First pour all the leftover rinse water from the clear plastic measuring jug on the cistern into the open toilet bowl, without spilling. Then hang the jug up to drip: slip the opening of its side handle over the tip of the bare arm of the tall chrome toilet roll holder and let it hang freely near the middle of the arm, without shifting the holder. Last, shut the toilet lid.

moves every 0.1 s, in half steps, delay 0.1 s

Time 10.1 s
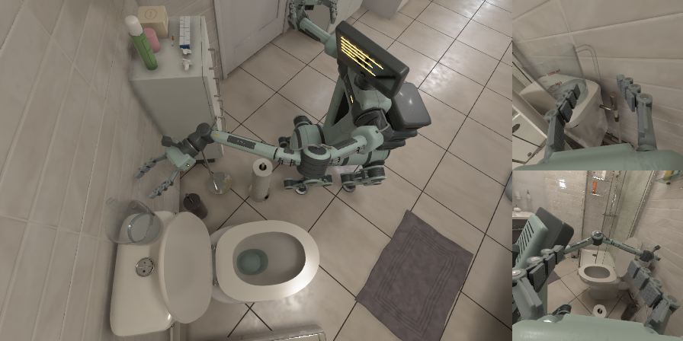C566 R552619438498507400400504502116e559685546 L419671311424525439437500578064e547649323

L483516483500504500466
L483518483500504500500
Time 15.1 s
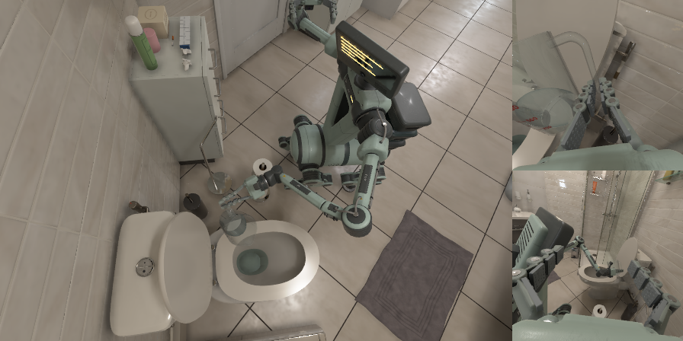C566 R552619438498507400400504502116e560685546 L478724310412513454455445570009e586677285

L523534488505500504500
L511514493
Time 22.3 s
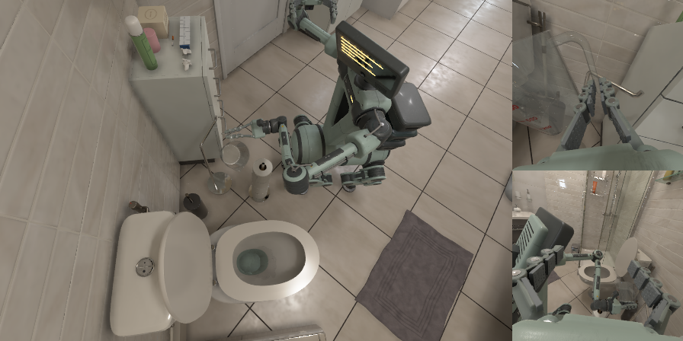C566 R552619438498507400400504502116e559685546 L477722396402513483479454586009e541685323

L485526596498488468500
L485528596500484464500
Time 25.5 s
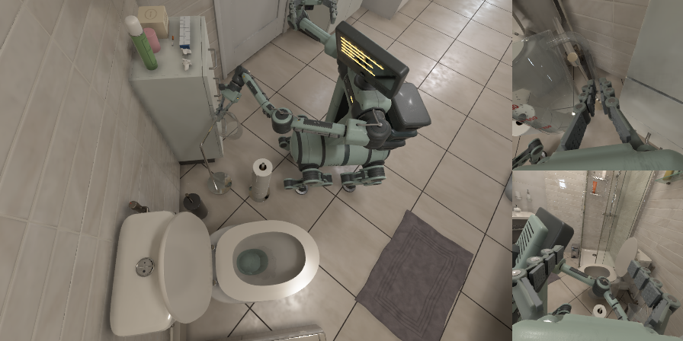C566 R552619438498507400400504502116e559685546 L459738427449561440422497563009e533691391

L480510471492492517500
L480510471495494522500e498504493
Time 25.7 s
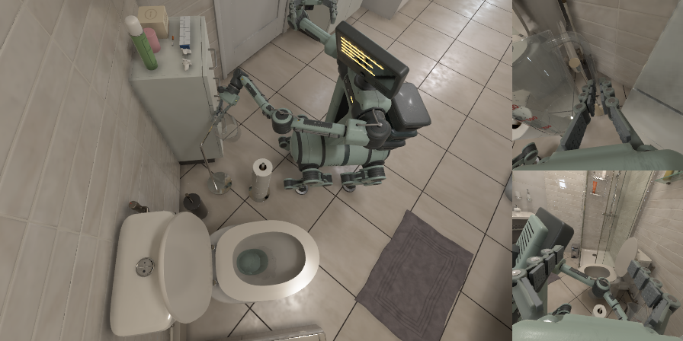C566 R552619438498507400400504502116e559685546 L457739424447557437421494561009e534692391

L479508472497494526500e500508487
L479506475500496528500e499514482
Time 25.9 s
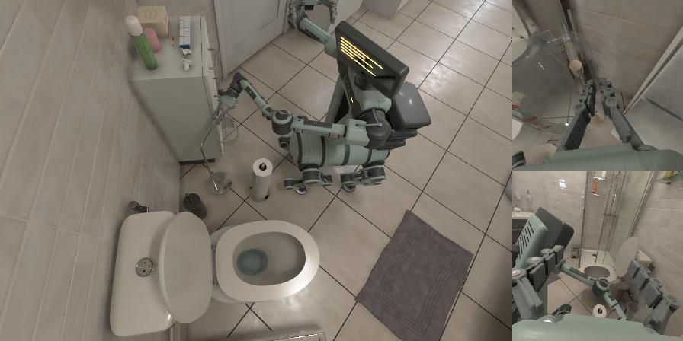C566 R552619438498507400400504502116e560685546 L454740420443550435420485559009e533693389

L478506480502498530500e499514482
L478500482503500531500
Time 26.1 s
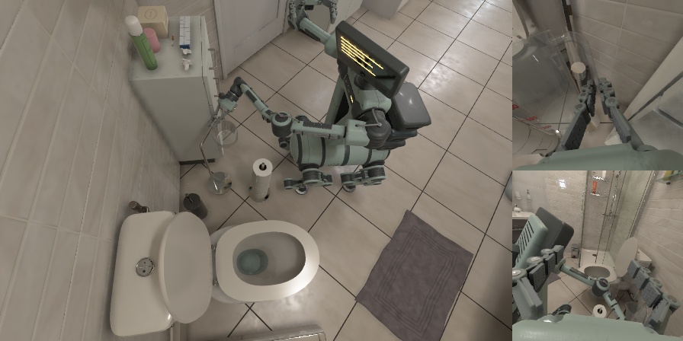C566 R552619438498507400400504502116e560685546 L452741418439545435422478558009e533694388

L480498487505500532500
L482496488506500531500
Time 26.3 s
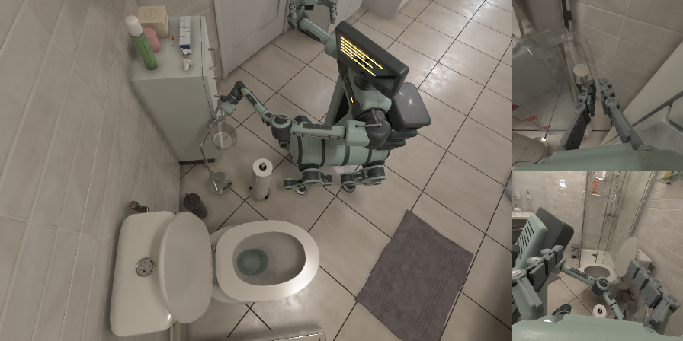C566 R552619438498507400400504502116e560685546 L449740416434538436425467557009e533696386

L483494492507500529500
L485492493508500525500
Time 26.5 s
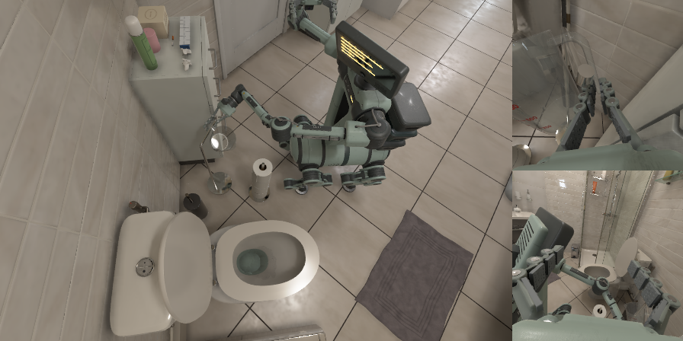C566 R552619438498507400400504502116e560685546 L447740415428530437431454556009e533698384

L488494496508502522500
L491492495508502522500
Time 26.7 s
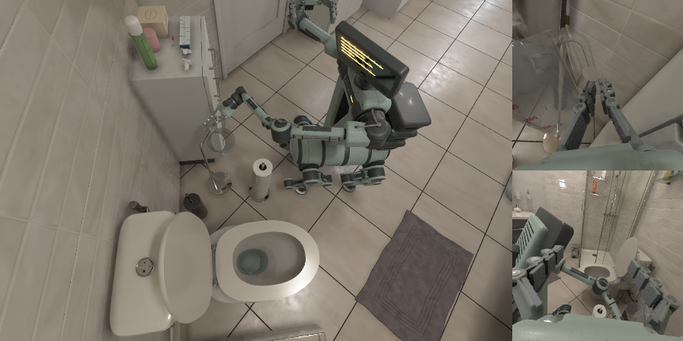C566 R552619438498507400400504502116e560685546 L445739415426526439436446554009e533698383

L493492497506500521500
L491492498506500521500
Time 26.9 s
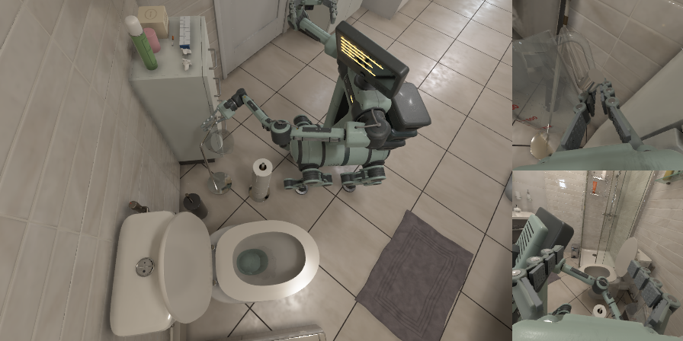C566 R552619438498507400400504502116e560685546 L444738414423522440441439553009e533699382

L491490498508500522500
L493490497508500522500
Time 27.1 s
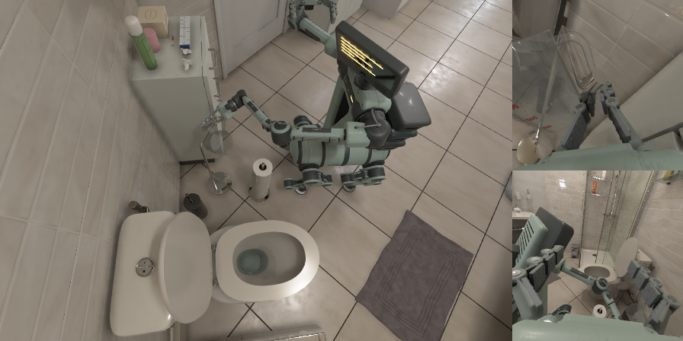C566 R552619438498507400400504502116e559685546 L443737414422517440447432550009e533700382

L494490498508502519500
L494492498507502516500
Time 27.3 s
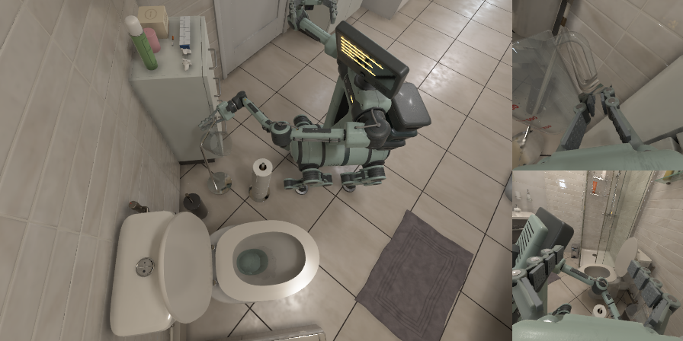C566 R552619438498507400400504502116e559685546 L443736414420513441453426548009e533701381

L496494499506500512500
L500496500502500507500
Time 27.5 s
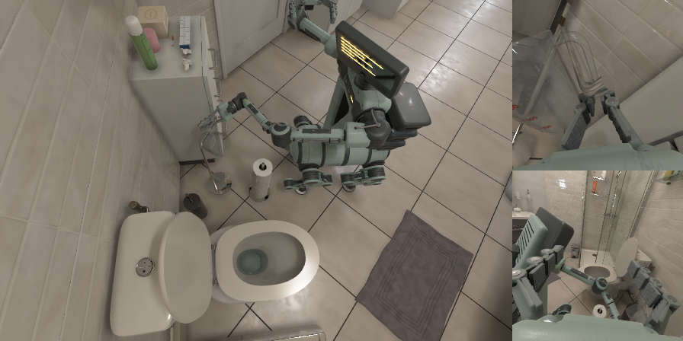C566 R552619438498507400400504502116e560685546 L442736414419511442456423546009e533701381

hold
hold
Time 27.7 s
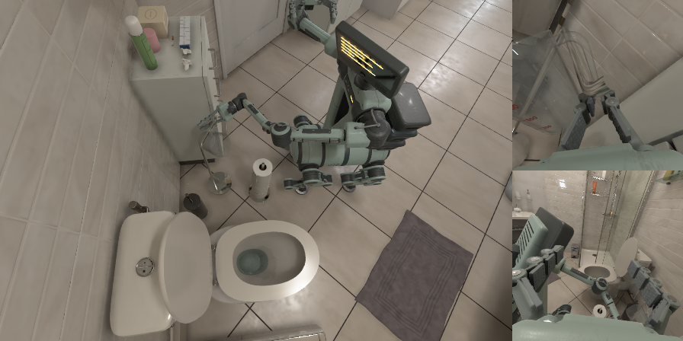C566 R552619438498507400400504502116e559685546 L442736414419510442457422546009e534701381

hold
L499502502
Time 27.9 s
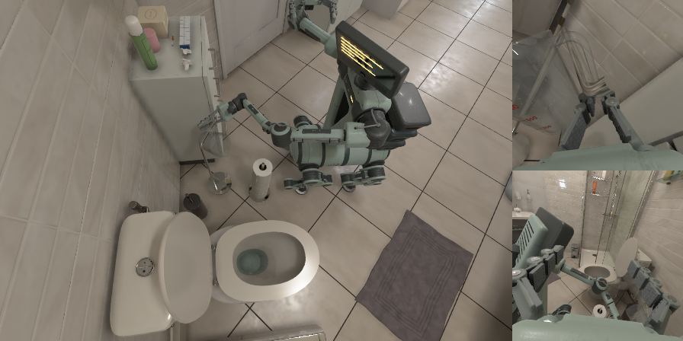C566 R552619438498507400400504502116e559685546 L442736414419510442457422546009e533701380

L499504502500500500519
hold
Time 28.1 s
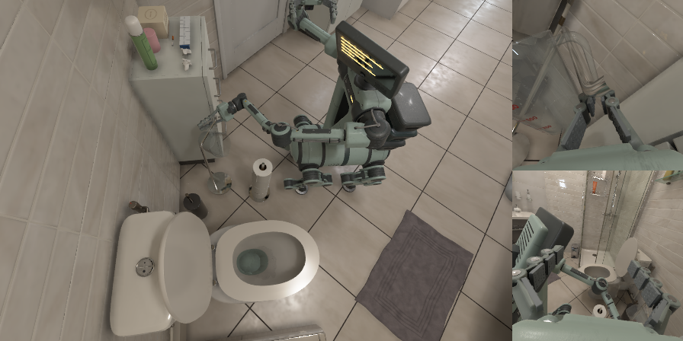C566 R552619438498507400400504502116e559685546 L442736414419510442457422546009e534701381

hold
hold
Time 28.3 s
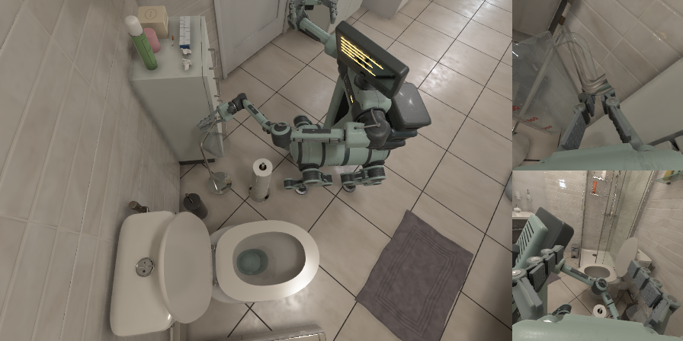C566 R552619438498507400400504502116e559685546 L442736414419510442458422546017e534701381

hold
hold
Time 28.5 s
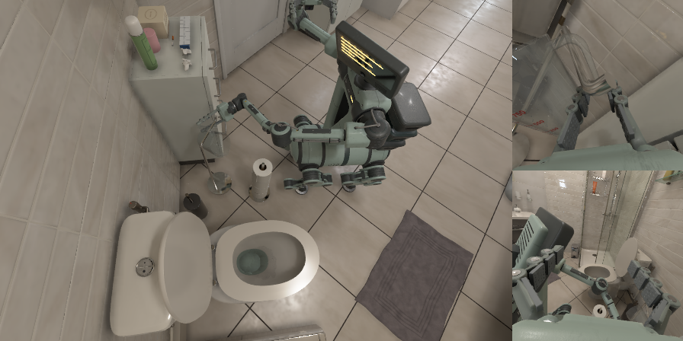C566 R552619438498507400400504502116e560685546 L442736414419510442457422546028e534701381

hold
hold
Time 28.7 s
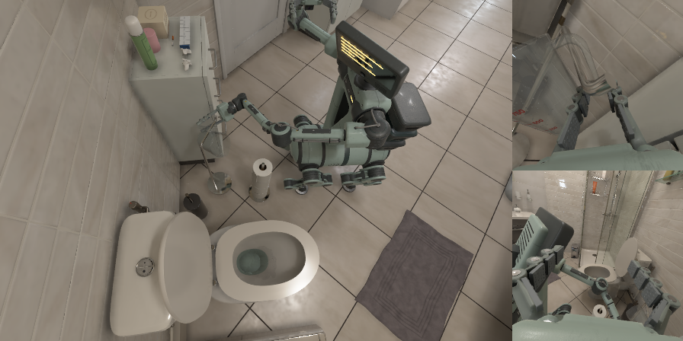C566 R552619438498507400400504502116e560685546 L442736414419510442457422546028e534701381

hold
hold
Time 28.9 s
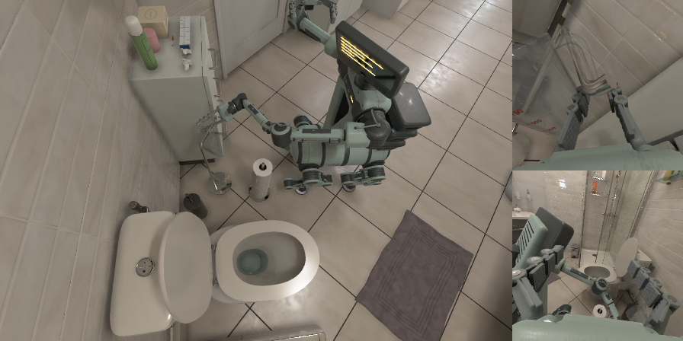C566 R552619438498507400400504502116e560685546 L442736414419510442457422546028e534701381

L514498508
L526496519e498494506
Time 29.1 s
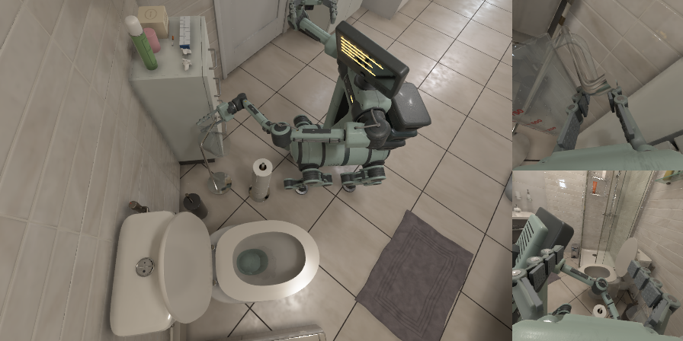C566 R552619438498507400400504502116e560685546 L443736414419510442457422546028e534701381

L534496525
L537496527
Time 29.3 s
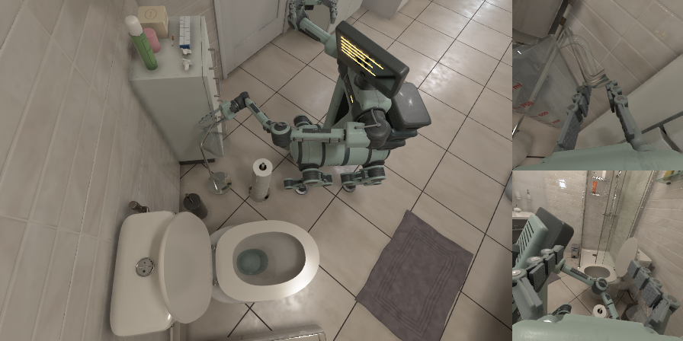C566 R552619438498507400400504502116e560685546 L447735417419510442458422546028e534701381

L543496532
L550494537
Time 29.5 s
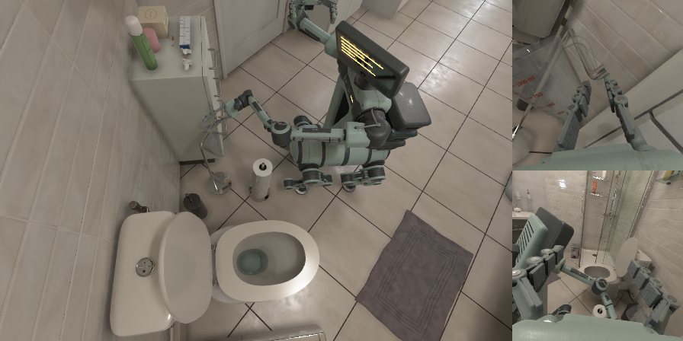C566 R552619438498507400400504502116e560685546 L451735420419510442458422546028e534701382

L556490542500500500500
L557486544503504497500
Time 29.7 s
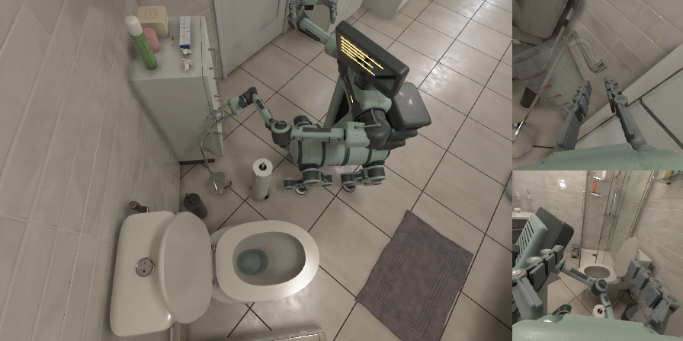C566 R552619438498507400400504502116e560685546 L458734425419510443458422546028e534701384

L552478537508512491500
L543468527513520487500e486470460
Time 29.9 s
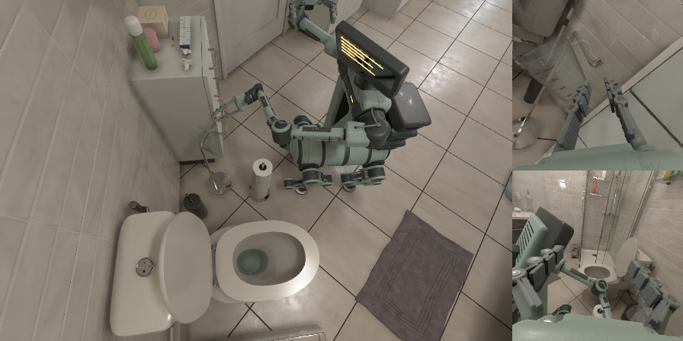C566 R552619438498507400400504502116e560685546 L465732429417514447457422546028e533700382

L541458523517528483500
L542450521520532478500
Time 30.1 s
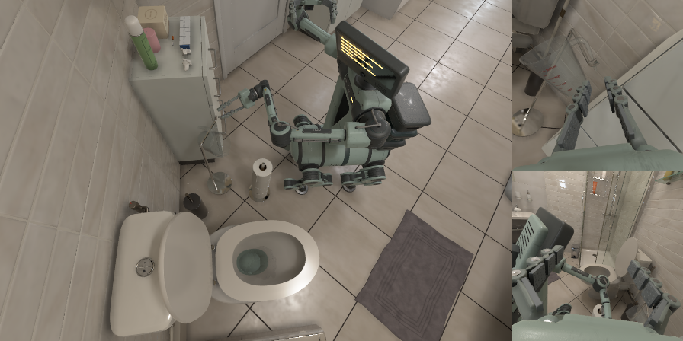C566 R552619438498507400400504502116e560685546 L469727432413523457457422546028e531696375

L542440508521534474500
L540434489517530473537
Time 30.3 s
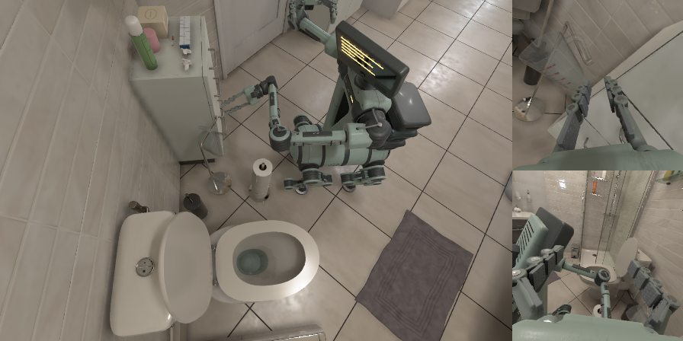C566 R552619438498507400400504502116e560685546 L475721433411535471455423545028e530692366

L526434452507520475500
L508438417498508478500
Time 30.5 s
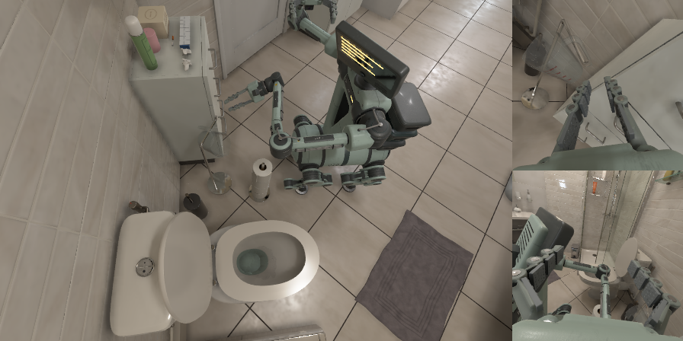C566 R552619438498507400400504502116e560685546 L478714429413545480452426547028e531688356

L492448396489498481500
L484460389484490485500e516460429
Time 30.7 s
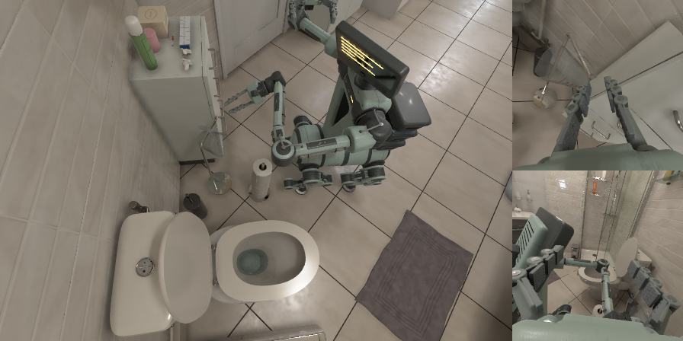C566 R552619438498507400400504502116e560685546 L477708417416550479447432550033e532684346

L478466387482486488500e518462440
L478466387480484489500e518466445
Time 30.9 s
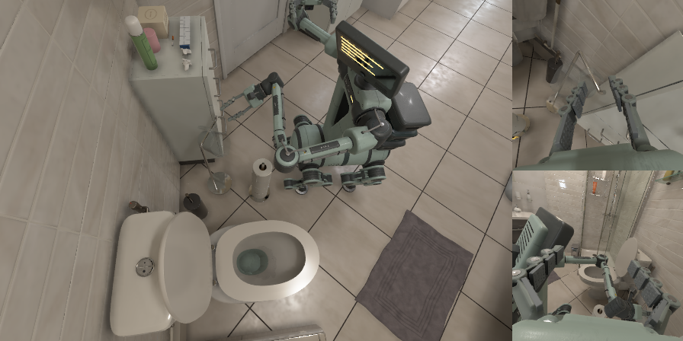C566 R552619438498507400400504502116e560685546 L475704405420552471441438552058e534680338

L478466387480484489500e521468448
L478466387482486491500e523470452
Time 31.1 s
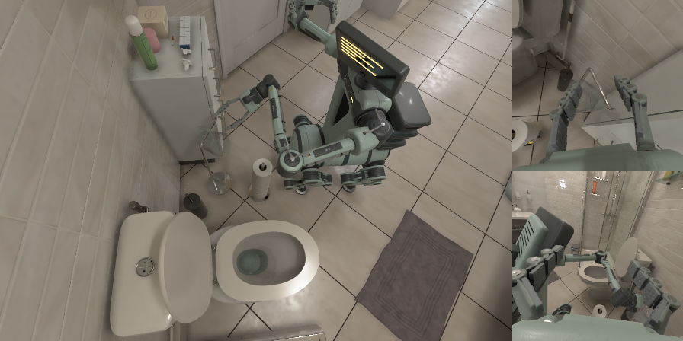C566 R552619438498507400400504502116e560685546 L472700392424553463435444552065e536676332

L478466387482486491500e525470453
L478468390480484489500
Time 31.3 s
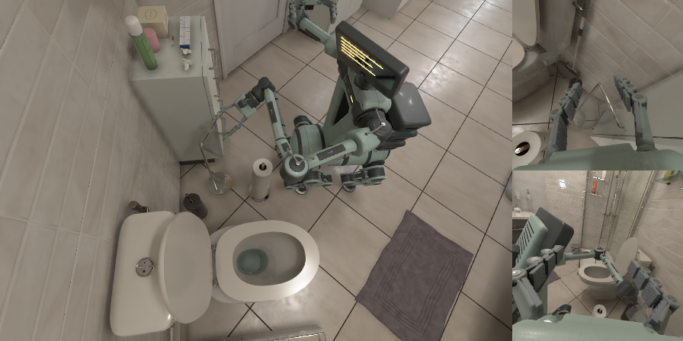C566 R552619438498507400400504502116e560685546 L469696380428553455431451553065e539673327

L478468390479484491500
L479468388479486491500
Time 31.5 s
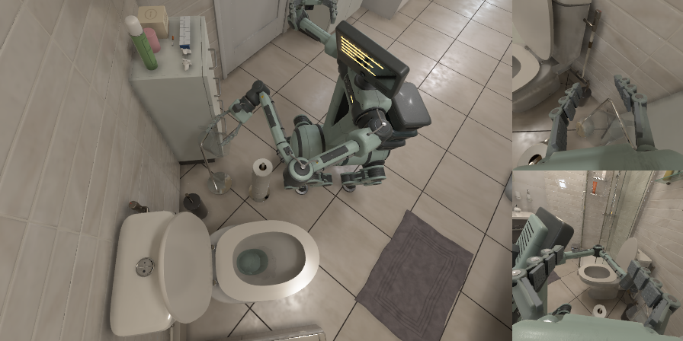C566 R552619438498507400400504502116e560685546 L467693367433552447426457552065e542670322

L479468388482486491500
L478466390482486491500
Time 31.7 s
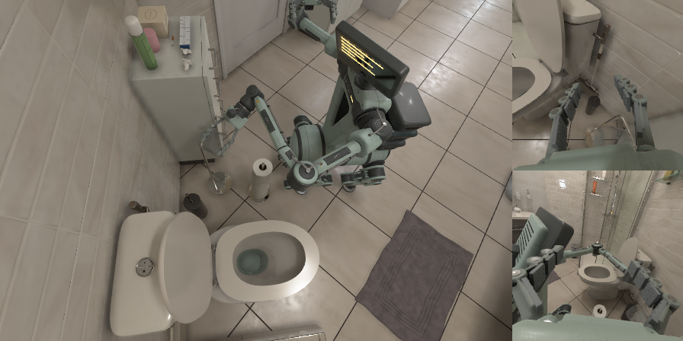C566 R552619438498507400400504502116e560685546 L464689355438550440422464551065e544668319

L478468390480486489500
L479468388480486489500e518478481
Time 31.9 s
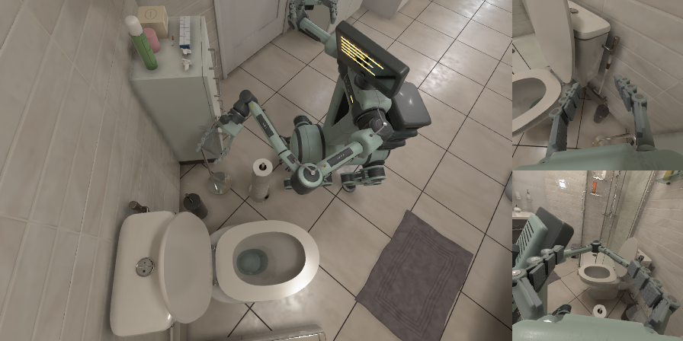C566 R552619438498507400400504502116e560685546 L462686345442548434419469549065e545667317

L480466391481486492500e519474482
L480466397482488493500e513484487
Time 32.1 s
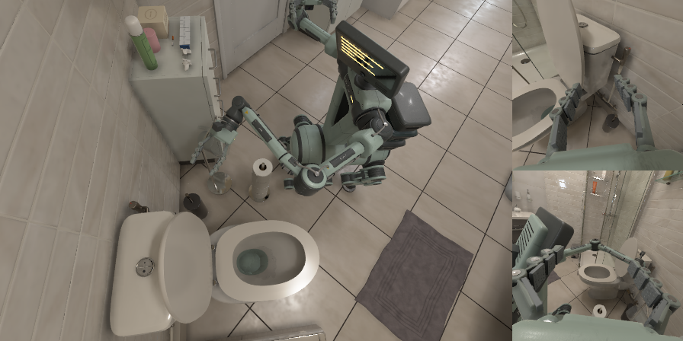C566 R552619438498507400400504502116e560685546 L459683333448546428415477547065e548665315

L483472407483488492500e510490490
L484480421487490494500
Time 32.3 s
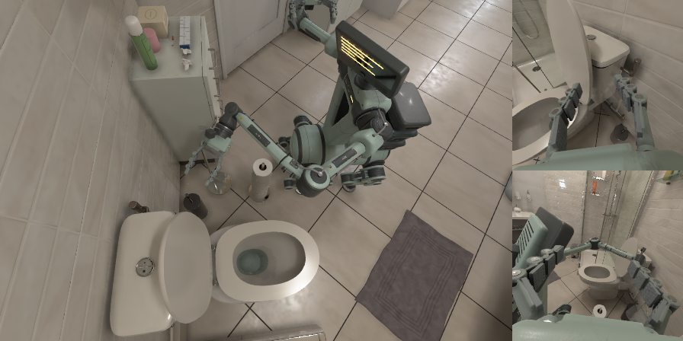C566 R552619438498507400400504502116e560685546 L457679319454542421411484543065e550662313

L484488433490494497500
L483496438493496497500
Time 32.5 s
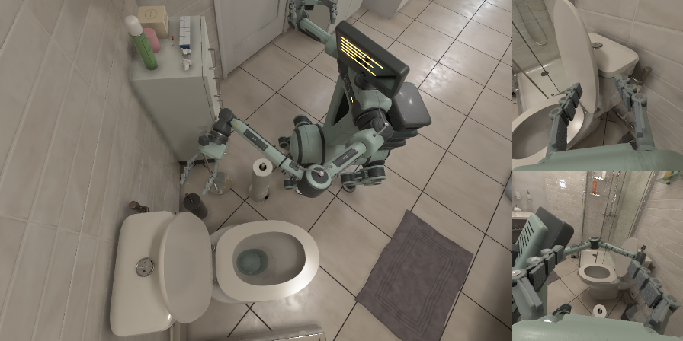C566 R552619438498507400400504502116e560685546 L455677311457539419410487541065e550662312

L482504439494498498500
L481510441496498499500
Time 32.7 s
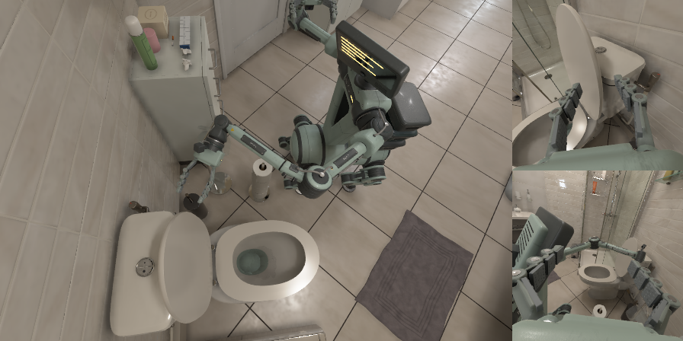C566 R552619438498507400400504502116e560685546 L453677304459538417409489540065e551662312

L481516444
L481518447
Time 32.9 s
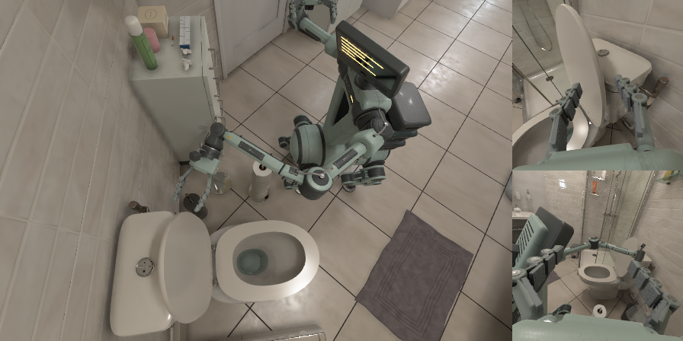C566 R552619438498507400400504502116e560685546 L450679298460537416409490539065e551663311

L485518455
L488514467
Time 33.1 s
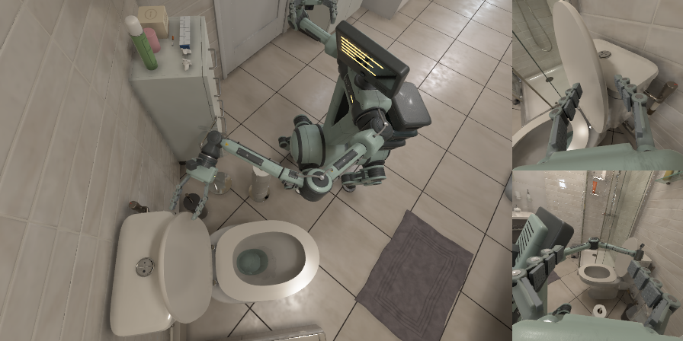C566 R552619438498507400400504502116e560685546 L449681292460537416409490539065e551665310

L493506484
hold
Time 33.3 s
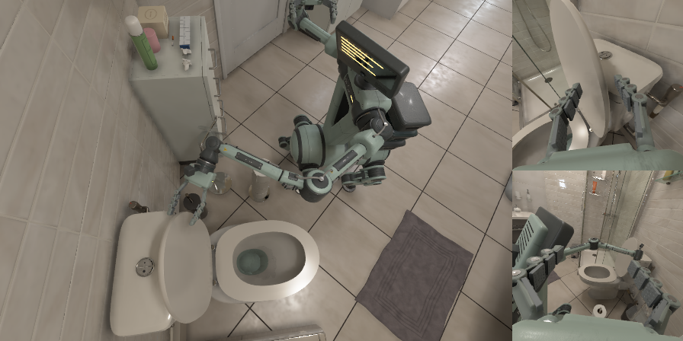C566 R552619438498507400400504502116e560685546 L448682290460537416409489540065e551665310

hold
hold
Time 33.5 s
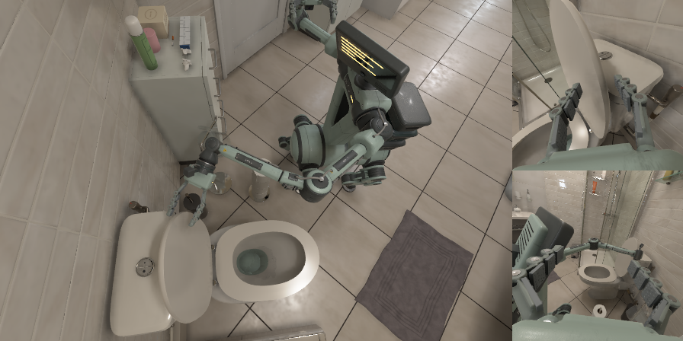C566 R552619438498507400400504502116e560685546 L448682290459537417409489540065e551665310

hold
L513500503505498504477
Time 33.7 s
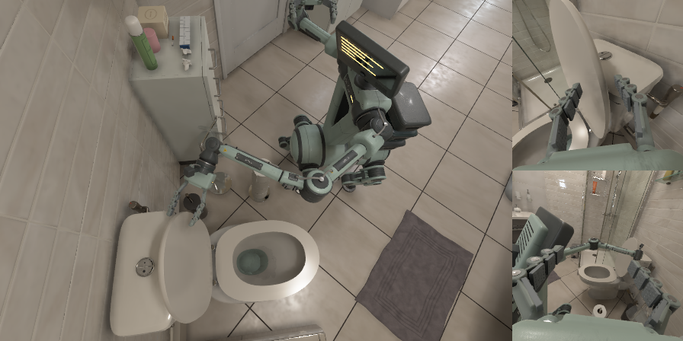C566 R552619438498507400400504502116e560685546 L448682290459537417409489540065e551665310

L526500506507494508500
L539500506510490510500e519492482
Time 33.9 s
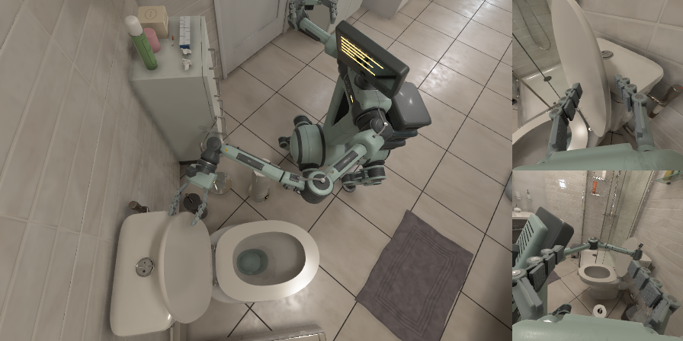C566 R552619438498507400400504502116e560685546 L450682290460538417409487538065e552665309

L548500508511488512500e522494479
L563500507513484513500
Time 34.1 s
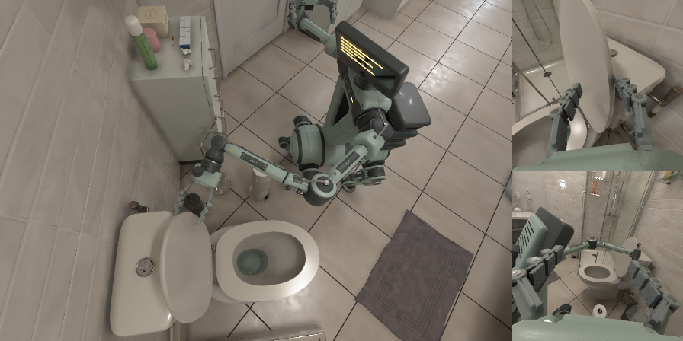C566 R552619438498507400400504502116e560685546 L454682292461539417408481535062e554665307

L576508507517480514500
L586514508519478515500
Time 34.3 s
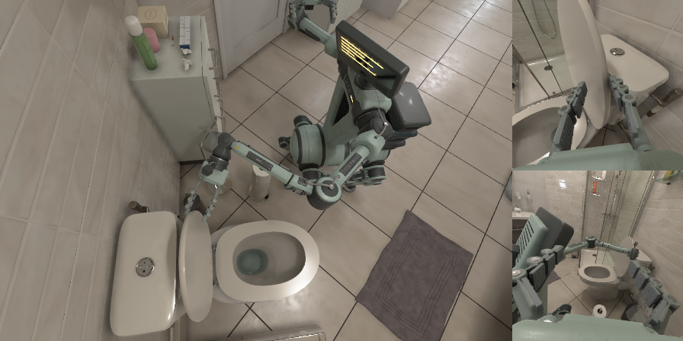C566 R552619438498507400400504502116e560685546 L464682293465543417407473525042e559665302

L590516513517476517500
L595520512517474514500
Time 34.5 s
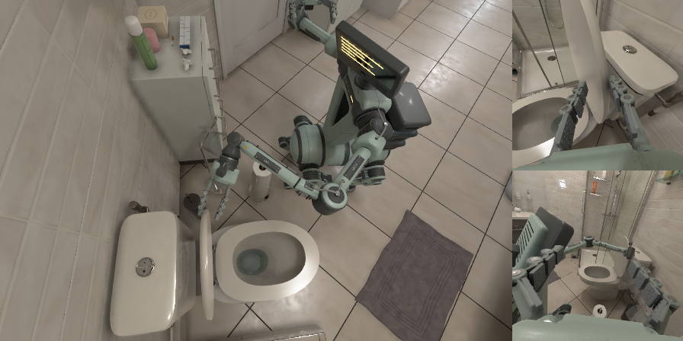C566 R552619438498507400400504502116e560685546 L472683294467545417408467519042e561666300

L595526512517474514500e541504471
L595532512517474514500e546472475
